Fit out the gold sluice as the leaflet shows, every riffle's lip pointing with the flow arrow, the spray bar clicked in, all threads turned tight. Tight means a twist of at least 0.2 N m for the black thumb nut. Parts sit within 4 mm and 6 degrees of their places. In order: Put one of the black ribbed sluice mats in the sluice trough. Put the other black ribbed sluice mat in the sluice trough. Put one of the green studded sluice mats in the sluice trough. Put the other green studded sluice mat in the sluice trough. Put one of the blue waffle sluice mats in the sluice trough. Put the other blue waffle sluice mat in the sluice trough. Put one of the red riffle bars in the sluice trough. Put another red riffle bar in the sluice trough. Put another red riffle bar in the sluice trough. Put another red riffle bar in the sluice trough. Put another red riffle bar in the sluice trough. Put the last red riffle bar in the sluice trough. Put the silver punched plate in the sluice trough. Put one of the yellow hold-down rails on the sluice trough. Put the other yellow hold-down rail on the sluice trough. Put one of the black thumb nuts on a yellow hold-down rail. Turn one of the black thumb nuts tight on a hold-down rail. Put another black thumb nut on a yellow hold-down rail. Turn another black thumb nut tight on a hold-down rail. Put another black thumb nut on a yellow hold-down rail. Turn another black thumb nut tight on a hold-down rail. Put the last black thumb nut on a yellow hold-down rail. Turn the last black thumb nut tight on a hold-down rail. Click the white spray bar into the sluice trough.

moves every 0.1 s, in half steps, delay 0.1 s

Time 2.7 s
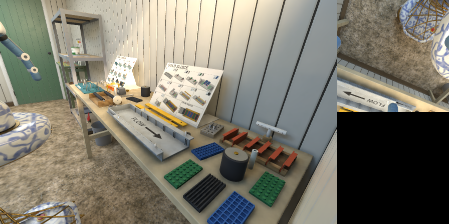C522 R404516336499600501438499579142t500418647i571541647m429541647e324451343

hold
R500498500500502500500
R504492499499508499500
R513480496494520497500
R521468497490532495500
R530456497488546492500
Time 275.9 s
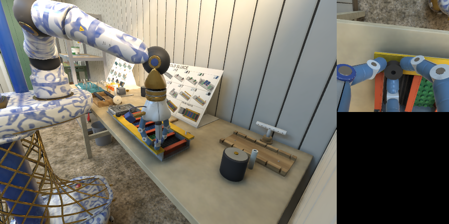C522 R491566358500600500474500597022t500482647i517510647m483510648e414480368

Rt500512494i486492492m515491491
Ri486492492
Rt500512494i485492491m516491491
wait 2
R500498500500544500500i485491492
R500498500500588500500
R500498500500604500500e507486513
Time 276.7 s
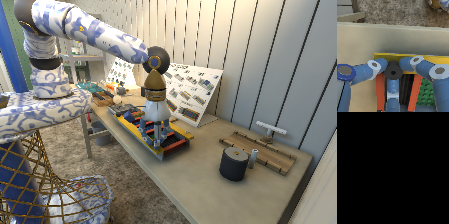C522 R491566358500600500487500599019t500483646i516509646m485509646e415479369

R500498500500608500500
R500498500500608500500
R500498500500606500500i483493491m515489491
R500498500500606500500e508488514
R501498499499606499500
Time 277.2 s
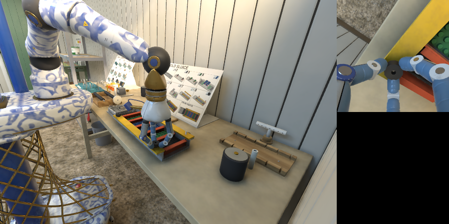C522 R491566358500600500577500564019t500483646i517509646m485509646e417475373

R501498499500606497500
R501498499500608497500
R501498499500608500500e509490519
R501498499500606500500
R501498499500606497500
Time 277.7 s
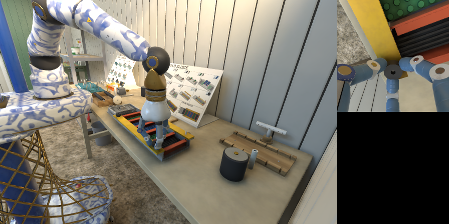C522 R491566358500600500595500470019t500482646i516509646m485508646e420471378

R501498499500606497500t500513494i484493492m514491492
R501498499500606500500
R501498499500606500500e511494520
R501498499499606499500
R501498499499606499500
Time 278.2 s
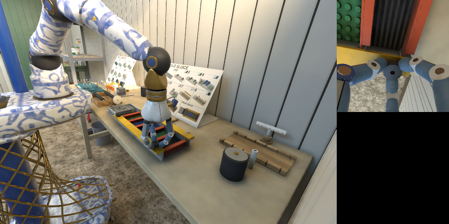C522 R491566358500600500526501403019t500482646i515509646m484508646e423469384

R501498499499606499500
R501498499499608499500e509494519
R501498499499606499500i486493493m517492491
R500498497500606497500
R501498499499606499500
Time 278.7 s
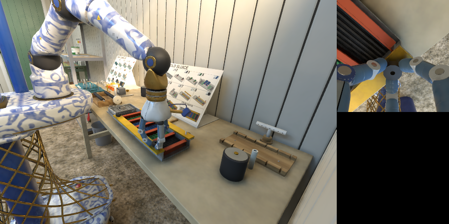C522 R491567358500600500432500427020t500482646i515509646m483508646e426467390

R501498499500606500500
R501498499500606500500i486491492
R499498499499600499500e509498519
R500498500499562499500
R500498500500522500500
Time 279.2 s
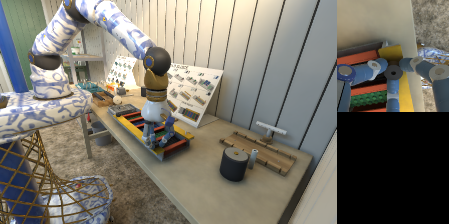C522 R491567358500600500401500516019t500483646i516509646m484509646e430467396

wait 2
Rt500509496i488494494m512492494
Rt500503499i496498498m504497498
Rt500499500i501500500m499500500
Rt500499500i501500500m499501500
Rt500498500i501501500m499501500
Rt500498500i502501500m498501500
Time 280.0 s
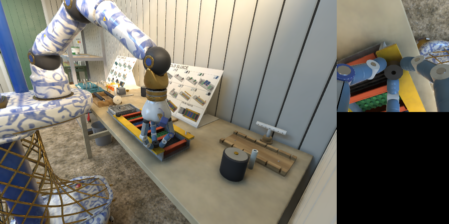C522 R491566358500600500403500525025t500481647i518511647m482511647e430467397

Rt500496500i503502500m496502500
Rt500496500m497501500
Rt500497500
Rt500498500
R500500500500494500500
R500500500500456500500
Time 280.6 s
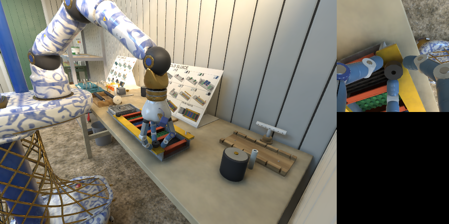C522 R491567358500600500403500525032t500476647i521512647m479512647e430467397

R499500499500414500500
R499500499499396501500
R500498500499394501500
R500498500501394501500e484502471
R499500499501394501500
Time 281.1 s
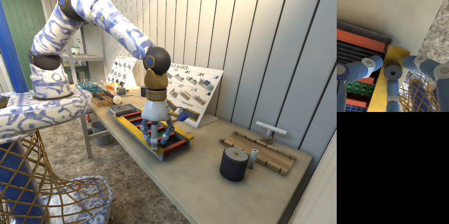C522 R491566358500600500416500446032t500476647i521512647m479512647e428467393

R499500499500394500500
R501500501500394500500
R500500500500392500500e487508474
R499500499500394503500
R499498499500394503500
